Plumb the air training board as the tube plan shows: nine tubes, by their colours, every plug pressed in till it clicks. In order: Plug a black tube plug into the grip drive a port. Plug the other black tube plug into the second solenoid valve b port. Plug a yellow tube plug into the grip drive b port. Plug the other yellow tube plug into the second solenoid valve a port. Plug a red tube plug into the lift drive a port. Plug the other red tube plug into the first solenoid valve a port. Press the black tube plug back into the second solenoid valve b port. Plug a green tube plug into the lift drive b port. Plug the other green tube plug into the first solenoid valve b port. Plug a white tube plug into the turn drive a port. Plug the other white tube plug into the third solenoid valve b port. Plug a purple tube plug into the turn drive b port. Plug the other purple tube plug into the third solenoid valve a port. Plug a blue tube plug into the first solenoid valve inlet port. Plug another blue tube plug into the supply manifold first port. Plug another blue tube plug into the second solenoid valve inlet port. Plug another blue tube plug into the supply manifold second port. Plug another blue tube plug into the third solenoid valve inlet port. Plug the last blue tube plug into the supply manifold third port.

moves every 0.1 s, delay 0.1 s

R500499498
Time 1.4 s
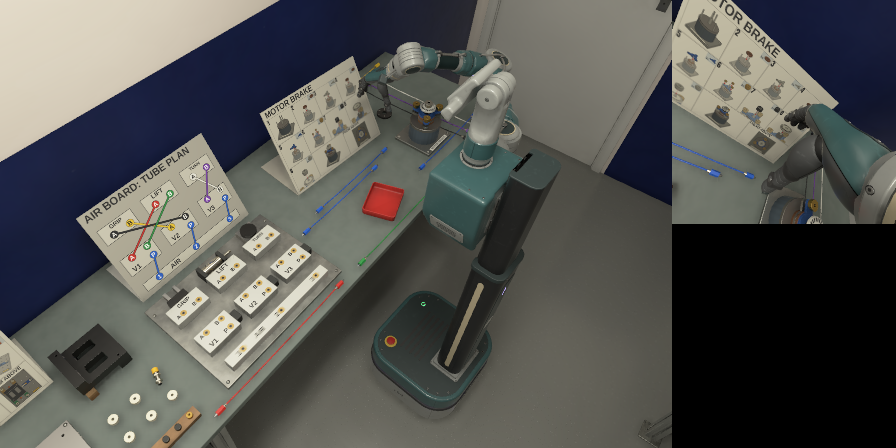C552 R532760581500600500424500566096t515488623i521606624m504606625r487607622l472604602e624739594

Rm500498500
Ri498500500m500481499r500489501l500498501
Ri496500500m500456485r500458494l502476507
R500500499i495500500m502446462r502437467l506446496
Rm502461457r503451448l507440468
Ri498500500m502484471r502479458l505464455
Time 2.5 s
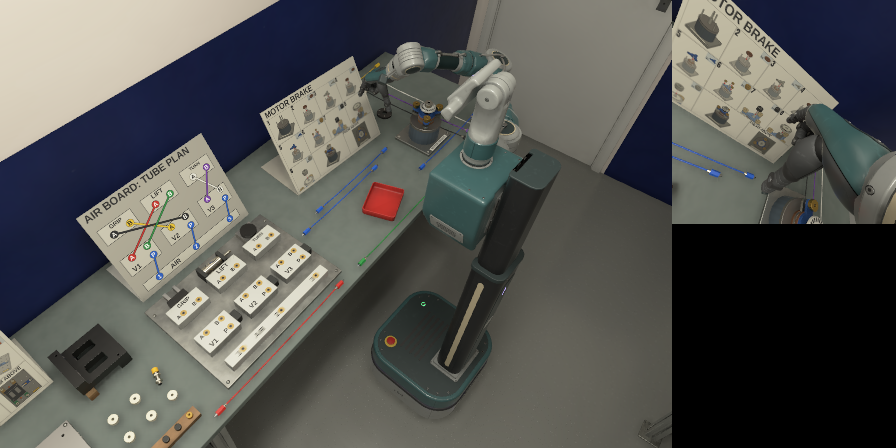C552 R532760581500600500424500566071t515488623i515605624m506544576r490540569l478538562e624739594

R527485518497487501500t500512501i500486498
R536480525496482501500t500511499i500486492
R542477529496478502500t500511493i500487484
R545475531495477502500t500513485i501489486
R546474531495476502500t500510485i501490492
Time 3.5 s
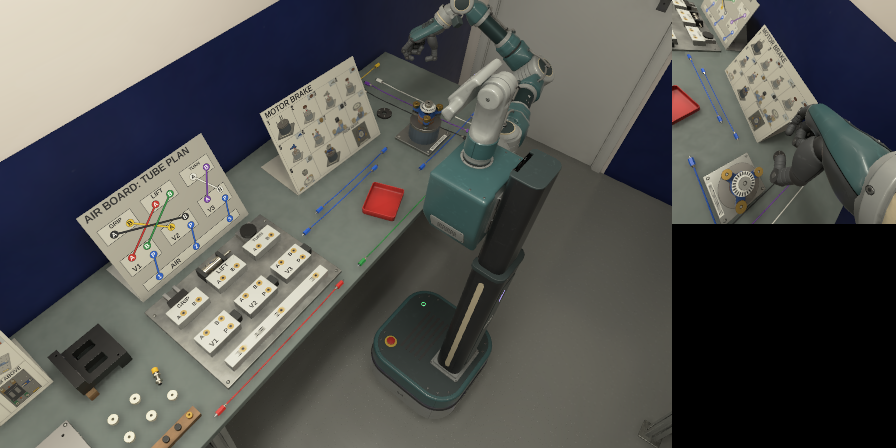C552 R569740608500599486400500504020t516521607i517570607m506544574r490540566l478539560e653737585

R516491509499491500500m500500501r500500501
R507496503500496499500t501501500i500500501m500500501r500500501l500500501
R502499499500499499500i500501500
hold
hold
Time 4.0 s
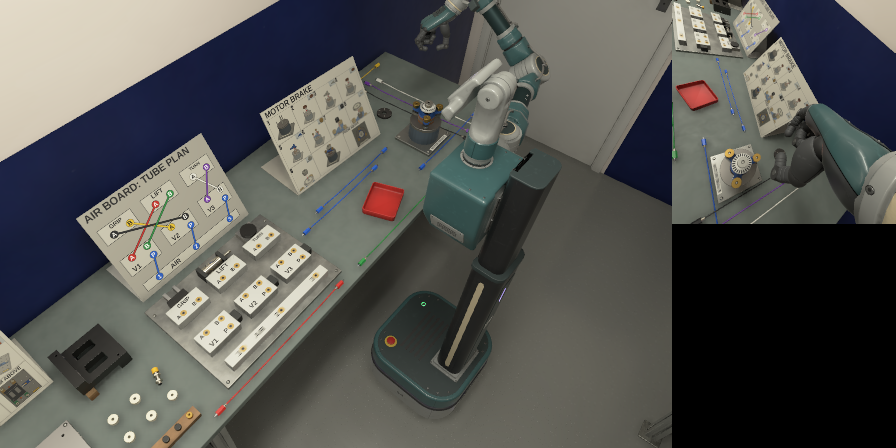C552 R577736613501599483401500489015t517525606i517567607m506543574r490540566l479539560e651737586

B499499501
B495496505
B489491510
B483486516
B477481520
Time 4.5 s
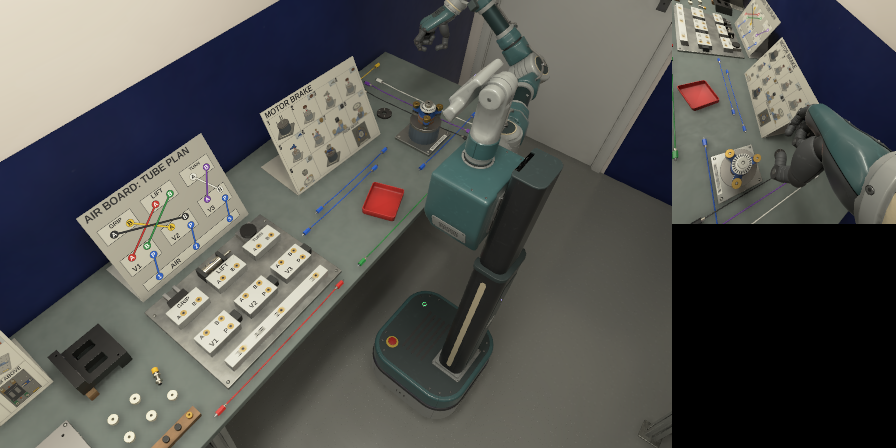C552 R577736612502598483401500488016t517525606i517569608m506543574r490540566l479539560e652737586

B472477525
R500499498 B468472530
B464469534
B460465538
B456462541
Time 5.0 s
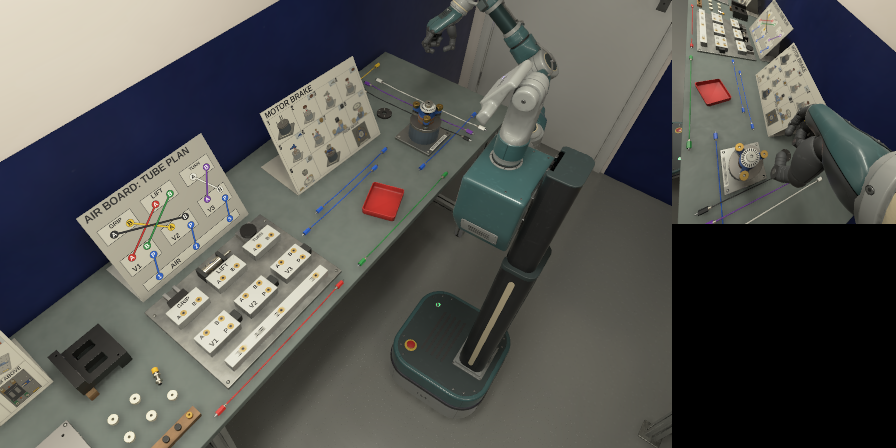C552 R583736610504598483402500479016t517525606i517569608m506543574r490540566l479539560e660737591

B453458545
B450456547
B448454550
B446452551
B445450553
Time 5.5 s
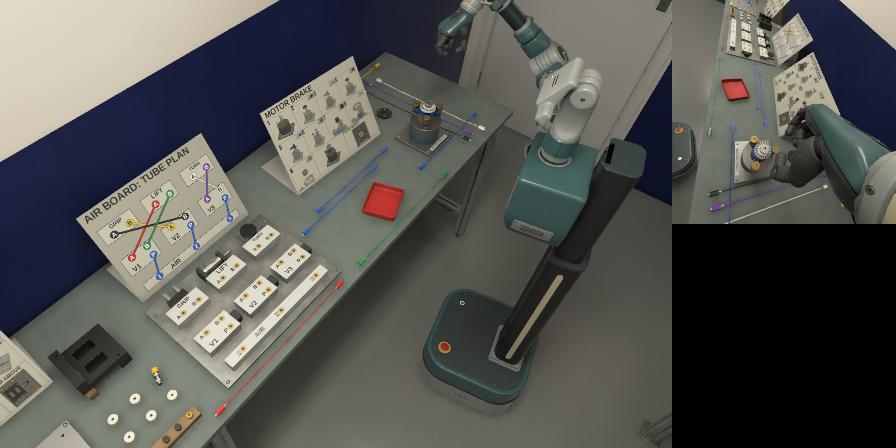C552 R594736607506598484407500463016t517525606i517569608m506543574r490540566l479539560e672737601

B444449554
B443449554
B443450554
B444451553
B446451552
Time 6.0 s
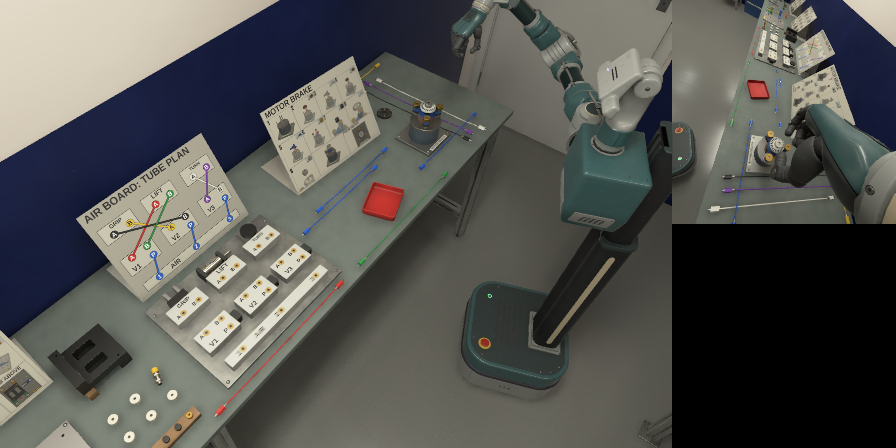C552 R606736606509598485416500446016t517525606i517569608m506543574r490540566l479539560e684737615

B447453550
B449455549
B452457546
B455460543
B459464539
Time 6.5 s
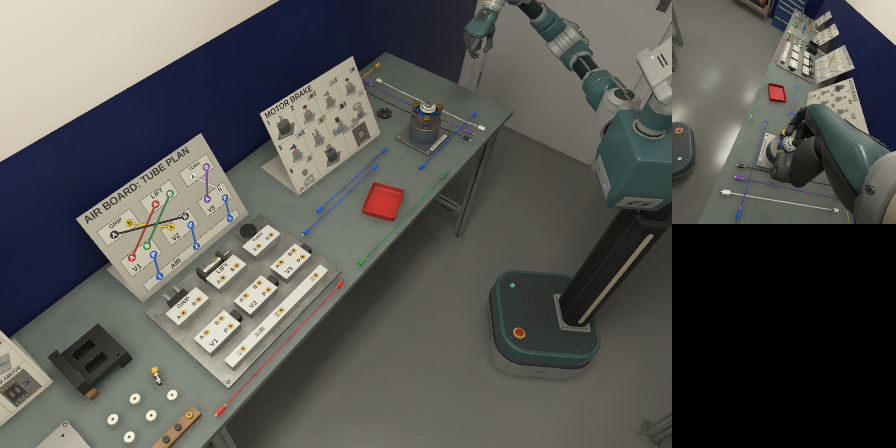C552 R617736607512598487427500431016t517525606i517569608m506543574r490540566l479539560e692737630

B463468535
B467471531
B471476527
B476480523
B481485517
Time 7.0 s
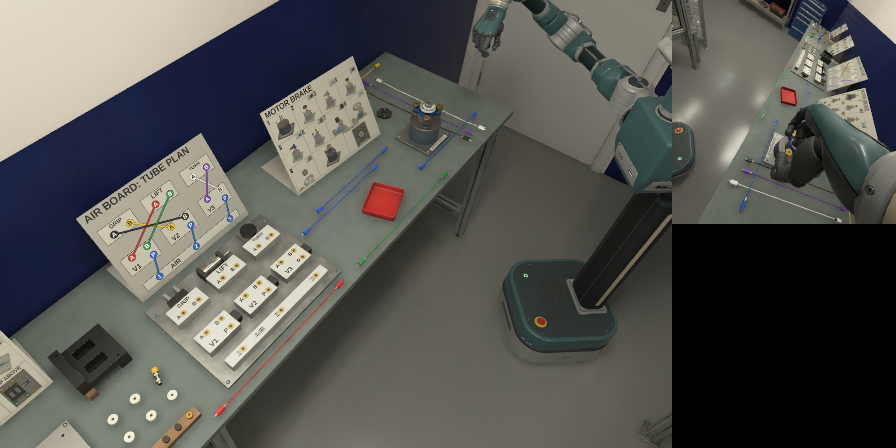C552 R625736609513598489436500423016t517525606i517569608m506543574r490540566l479539560e696737641

B487489512
B492494507
hold
hold
hold
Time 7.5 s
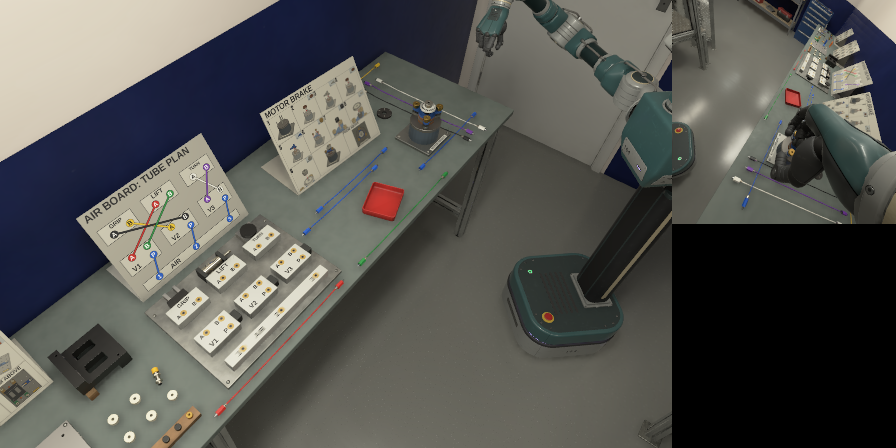C552 R627736610514598489439500420016t517525606i517569608m506543574r490540566l479539560e697737645

hold
hold
hold
hold
hold
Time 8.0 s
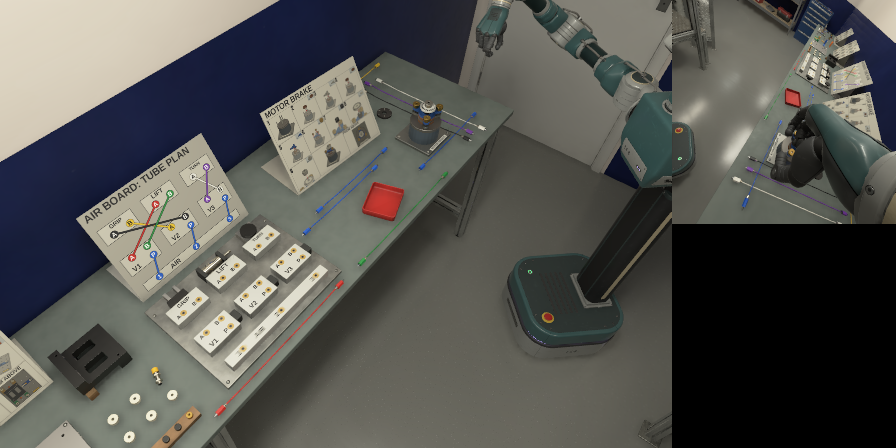C552 R627736610514598489439500421016t517525606i517569608m506543574r490540566l479539560e697737645

R502512499
R502525499
R502537500
R502544500
R502549499
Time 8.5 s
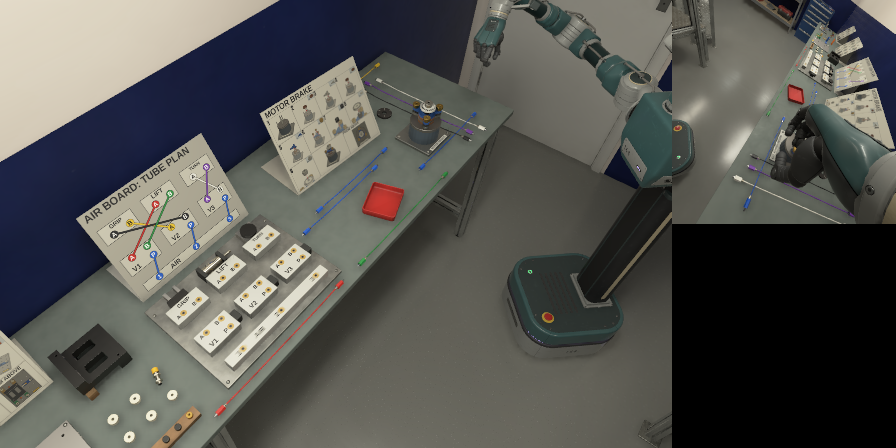C552 R628747610514598489439500420016t517525606i517569608m506543574r490540566l479539560e702738646

R502550499
R502550499
R502550500
R502550500
R502550500
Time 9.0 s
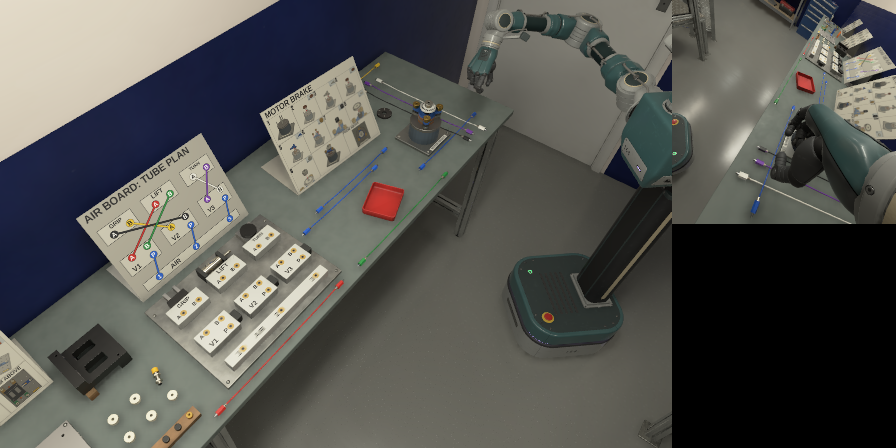C552 R628774610514598489439500420016t517525606i517569608m506543574r490540566l479539560e712739649

R502549500501499501500
R502546499
R502537499
R501528499
R501515499
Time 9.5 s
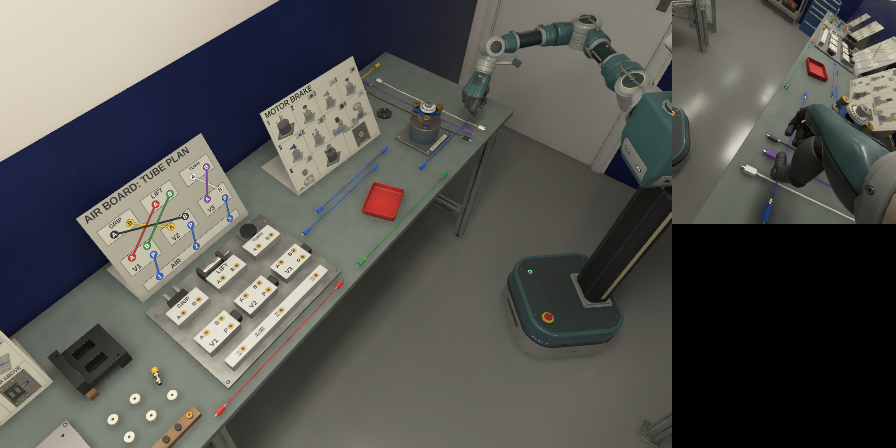C552 R629797610514598490440500420016t517525606i517569608m506543574r490540566l479539560e714739649

hold
hold
hold
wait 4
R502498498
hold
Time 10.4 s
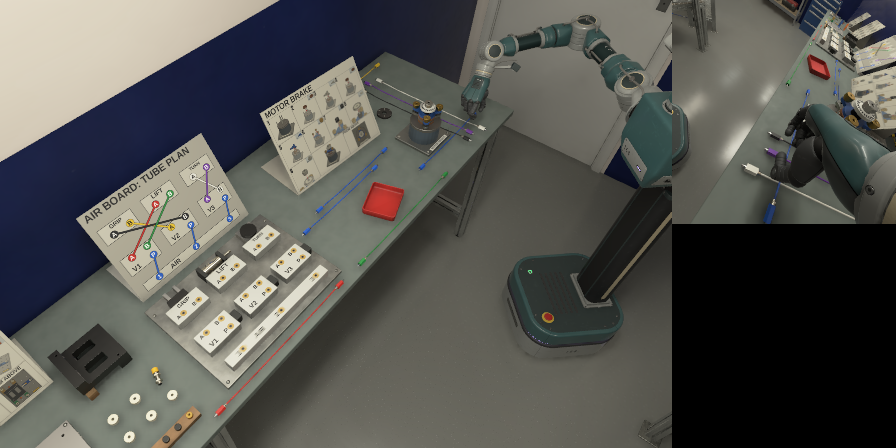C552 R628799610514599490440500420016t517525606i517569608m506543574r490540566l479539560e714740649

hold
hold
R495511492
R489522484
R485532477500499499500
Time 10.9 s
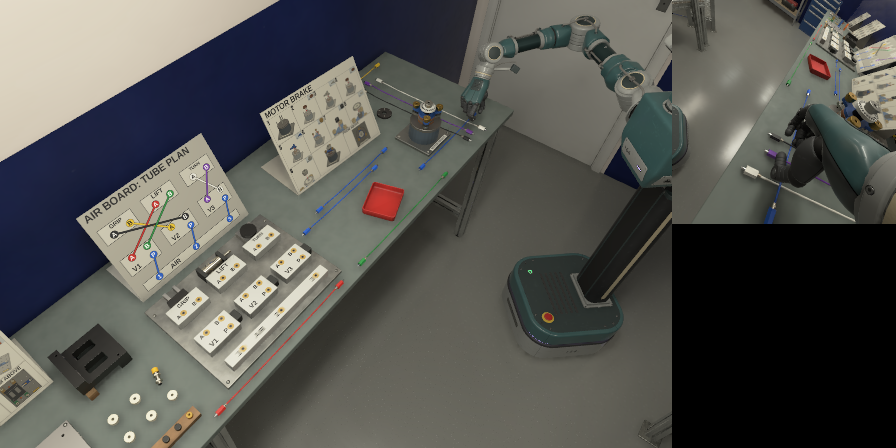C552 R627802608514599489440500420016t517525606i517569608m506543574r490540566l479539560e713741649

R483535476
R488533482e481513494
R495526490e489507496
R499518496
R501514498
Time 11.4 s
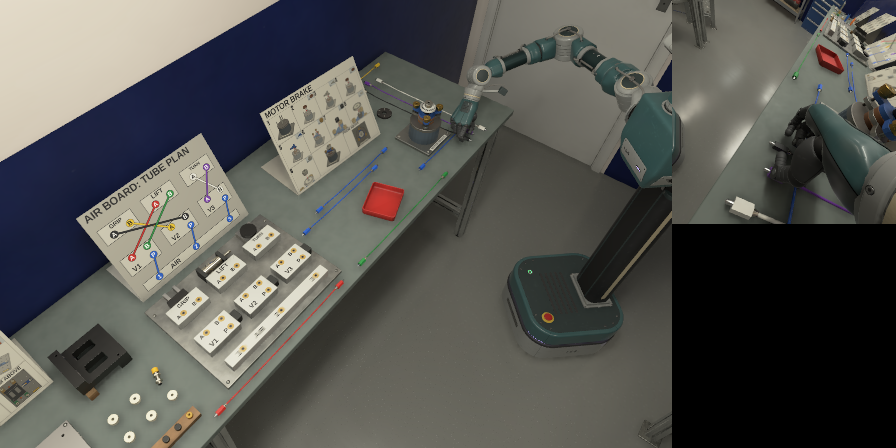C552 R621818600515598489441500419016t517525606i517569608m506543574r490540566l479539560e702748646

R501508499
Rt499499501
hold
hold
Rt499504501i500495500
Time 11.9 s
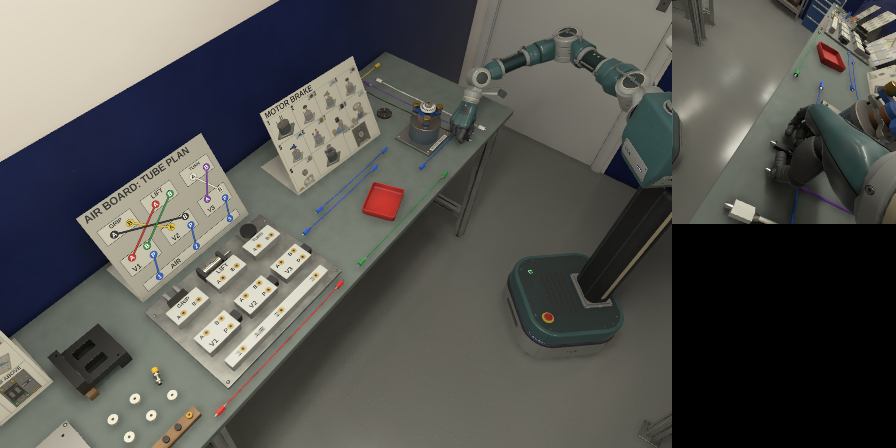C552 R620819600514598490440501420016t518525605i517569608m506543574r490540566l479539560e701749645

hold
Ri500495500
Rt499504500i501495500
Rt499504500i501495500
Rt499504500i501495500
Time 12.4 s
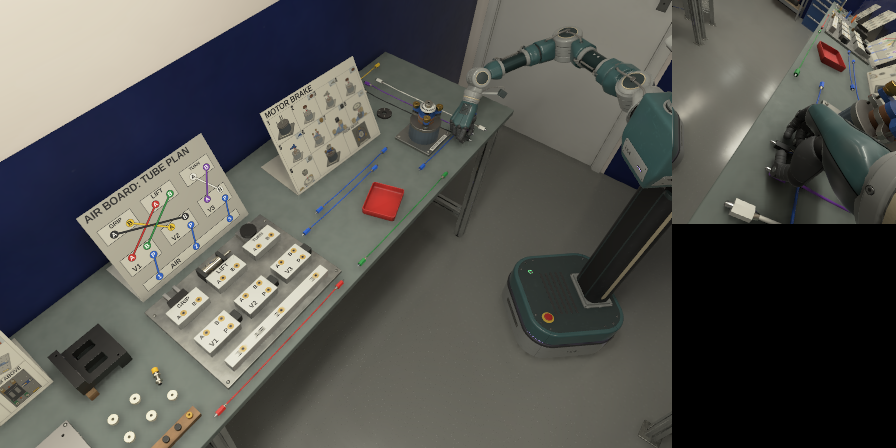C552 R621819600515599491440501420010t518528606i518562608m506543574r490540566l479539560e701749645

Rt499505500i500495500
Rt499505500i500495500
Rt499505500i500495500
Rt499506500i501495500
Rt499502499i500499499
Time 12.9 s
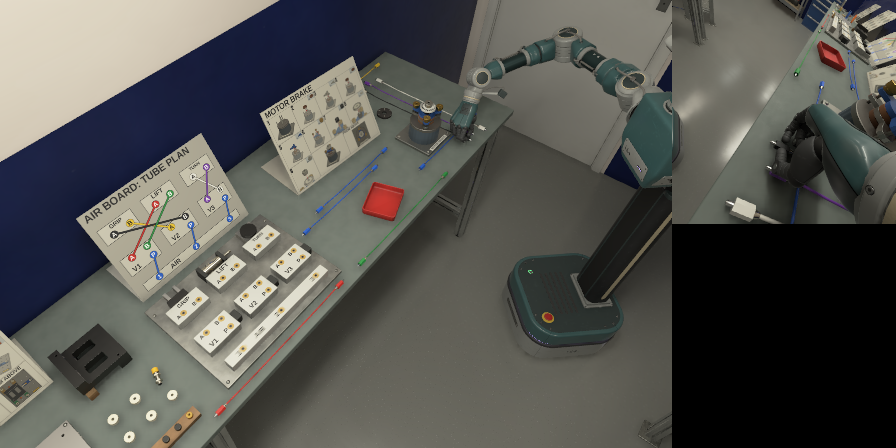C552 R621819600514599491440501420004t519531607i519555609m506543574r490540566l479539560e701749645

Rt499507496i501494496m500500499r500500499l500500499
Rt500512493i502489492m500500497r500500497l500500497
Rt501515491i504484489l501500497
Rt500515492i503484489m500500497r500500497
R503506499t500514492m500500497r500500497l501501498
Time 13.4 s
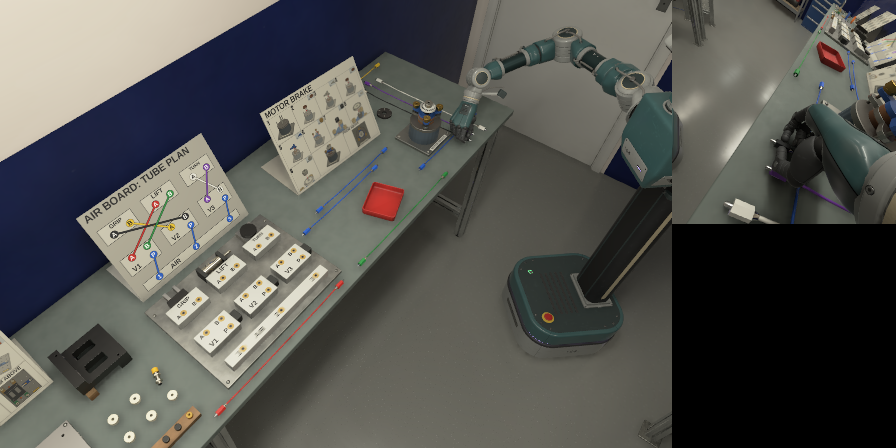C552 R620819600514598490440501420002t519533607i519556609m506543571r490540563l479539557e701749645

Rm500500497r500500497l500500498
R502505499m500500497r500500497l500500498
R503502499i503485490m500500497r500500497l500500498
R503499499
R502495499m500500497r500501498l500501498
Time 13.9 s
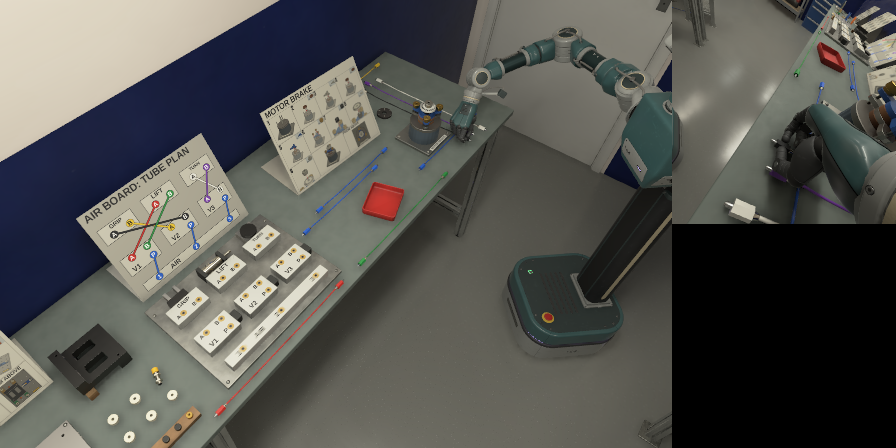C552 R621819600514598490441500420002t519533607i519556608m506543566r491540559l479540554e701749645

R502491499
R502486499t499510493i502488492m500501498r499501498
R502484499t499506496i501492495m500501498r499501498l500501499
R501478499
R502471498m500501499r500502499l500501499
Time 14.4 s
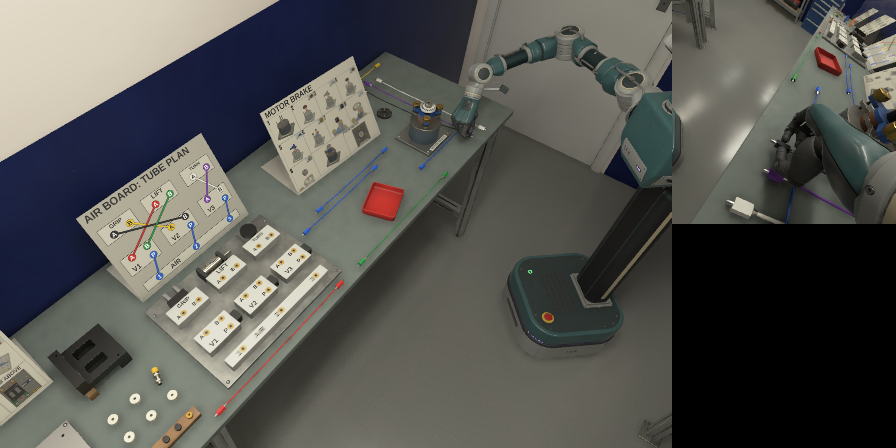C552 R621814600514598490441500420002t519533607i519556608m506544563r490541556l478541551e703748646

R503461497500500501500
R504452496
R504446496502500502500
R505443495504500505500i502491495
R506443495506499508500
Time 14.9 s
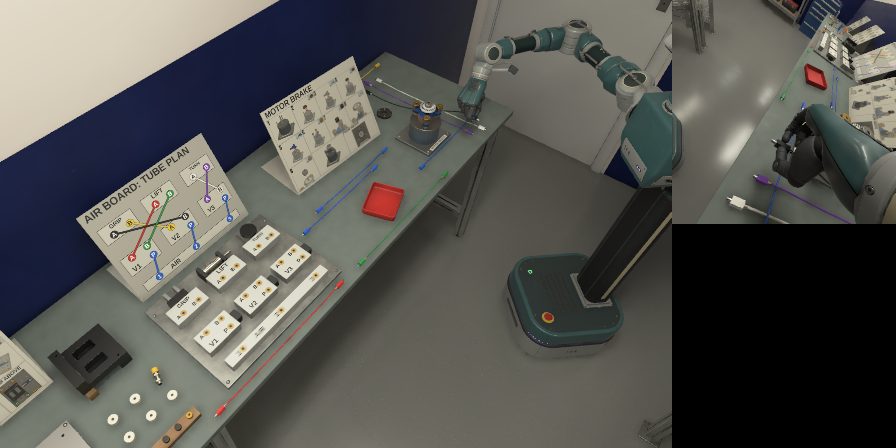C552 R622791599511599492441500419003t519533607i519556608m506545562r490543556l478542551e706743647

R507443494507499510500
R507443494508500511500t499508495i501490494
R508443494509500512500t499506496i501492495
R508443493509499512500t499508495i502491494
R507444493508499512500t500509494i503489493
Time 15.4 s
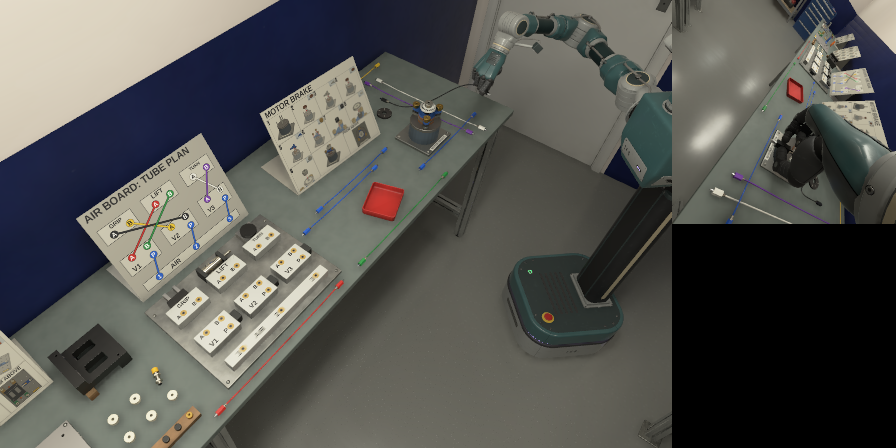C552 R625761597492599506441500419003t519533607i519556608m506545562r490543556l478542551e710739648

R507444493508500512500t500511493i503488492
R507444494509500512500t500510494i503489493
R507444493509500512500t499508495i502491495e482493494
R506444491509499512500t499509494i502489493e478490493
R504446486509499512500t499508494i502490494
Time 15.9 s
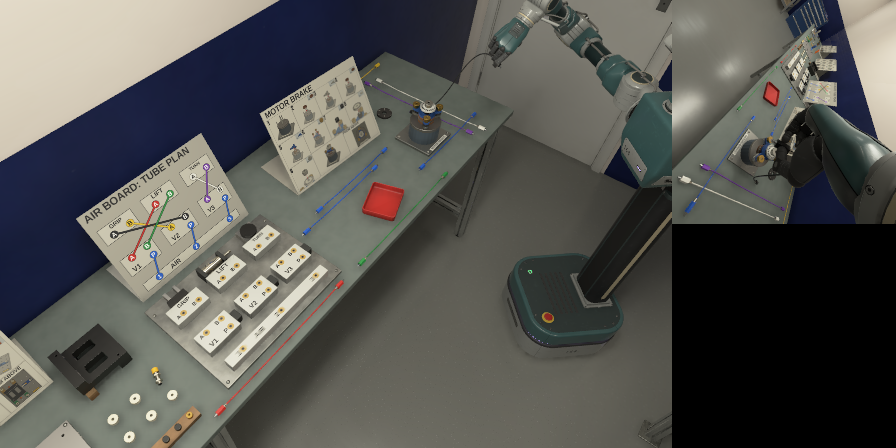C552 R627732595470593521442499419002t519533607i519555608m506545562r490543556l478542551e703736647

R501449479509500512500t500507496i500492495
R496455470509500512500i498492495
R492462460509500512500
R488473453508500510500
R484484449506500508500
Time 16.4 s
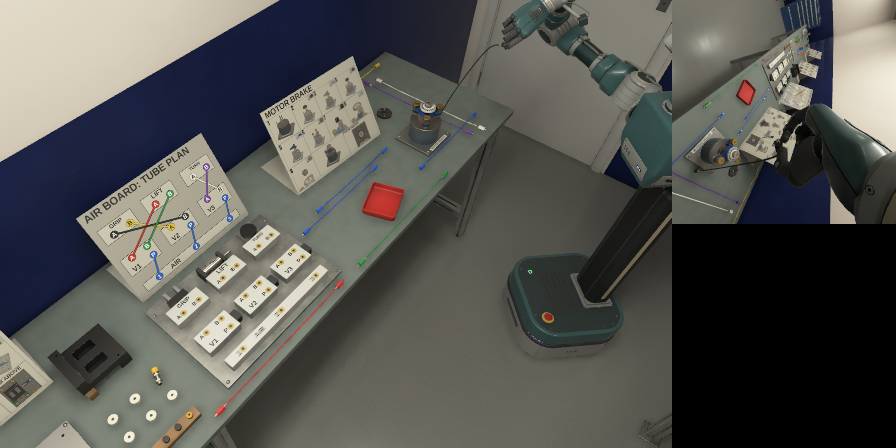C552 R624708581451580534442500418002t518533607i520555608m506545562r490543556l478542551e683728637

R482492447504499506500t501505496i500493495e468483470
R481497447504499505500
R481499447503500505500t501507495i500491494
R480501446503500505500t501509495i502490494
R480501446503500505500t501510494i503489493
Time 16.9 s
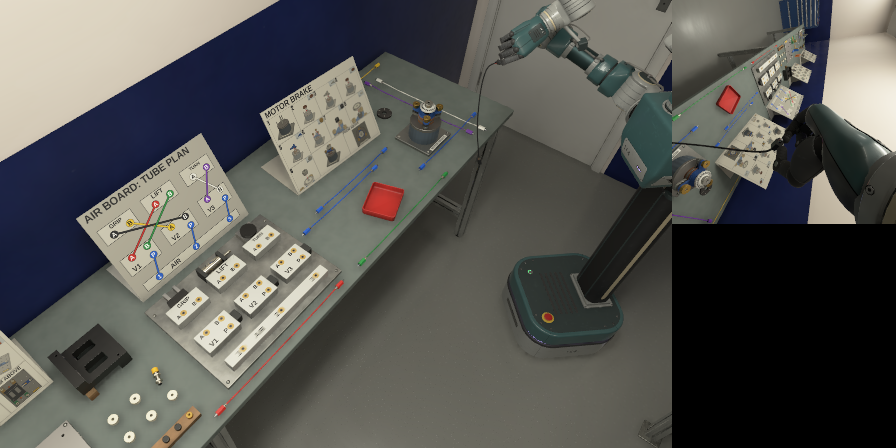C552 R613705554444573540442500418001t519534607i519555608m506545562r490543556l478542551e665719620

R481501446503499505500t500511495i501490495
R481500447503499506500t500511495i500490495
R481500448503500505500t499502502i499502503m500498512r500497510l501497509
R484500454503500505500t499503502
R489500466t499504501
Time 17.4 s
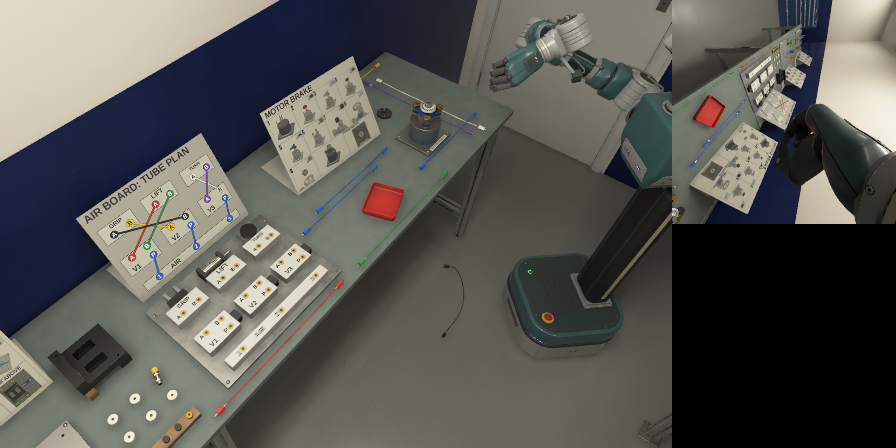C552 R602705528439566543442500418000t518539606i519550607m506543569r490540561l479539556e653714598

R495499484501499502500t500502498i500497498
R500499496i501496498m500501498r500501498l500501498
Rt501501498m500500497r500500497l500500497
Rm500500497r500500497
Ri500498499m500500497r500501498l500501498
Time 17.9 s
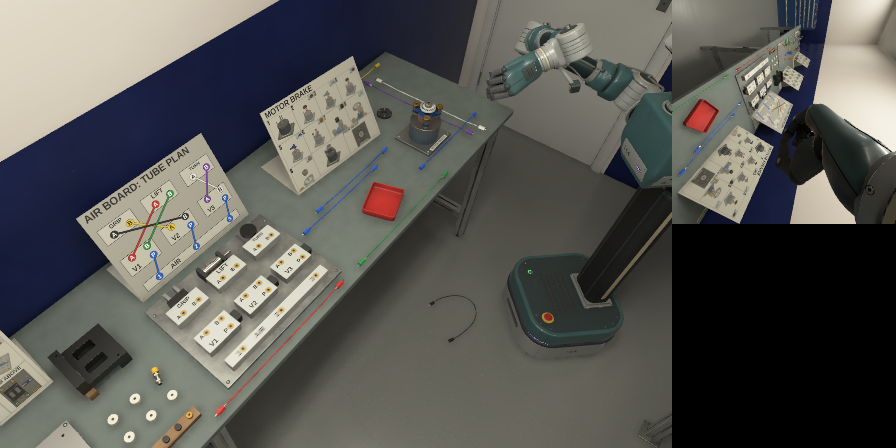C552 R599705522437564544443500418000t518539606i520550607m506543571r490540563l479539557e650712591

R502501498499501500500m500500498r500501499l501501499
R504509498495504499500t500498500i500503500m500501500
R506520497490508498500t499492501i498512501m500500502r500500502l500500502
R507531495485513497500t500488500i498517500m500500505r500499503
R509539494481516496500t500489501i498514500m500499504r500499503
